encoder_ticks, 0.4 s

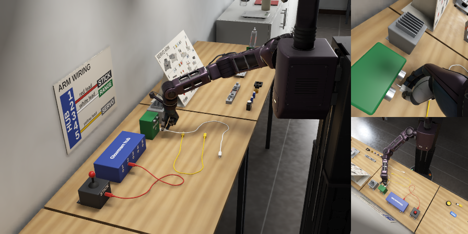R joints 52 43 -70 60 59 -70 133, 550 -327 44, 30 42 -86, -28 -82 -50, 9, tips 12 28 104, 20 49 105, 5 50 105, -9 36 47, -18 35 43. Torso joints 769. Base. Camera 310 1221 1003, 10 -86 -50, -99 -10 -4
2641,2541,1257,2734,2719,1256,3556,9,12,28,104,20,49,105,5,50,105,-9,36,47,-18,35,43,769,0,0,2048

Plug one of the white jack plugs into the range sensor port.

2656,2513,1261,2672,2722,1263,3522,0,13,37,101,18,44,103,5,45,103,-9,36,46,-18,35,43,769,0,0,2048
